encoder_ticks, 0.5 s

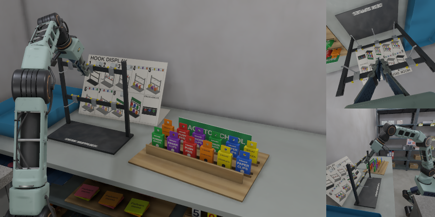R joints -23 23 11 59 -23 66 33, 638 271 304, 61 5 -79, -5 100 3, 2. Torso joints 191. Base. Camera -437 -622 780, 81 41 -43, 45 -89 -1
1783,2305,2177,2714,1791,2803,2424,2,191,0,0,2048

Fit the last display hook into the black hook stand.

1783,2310,2178,2706,1793,2810,2421,24,191,0,0,2048
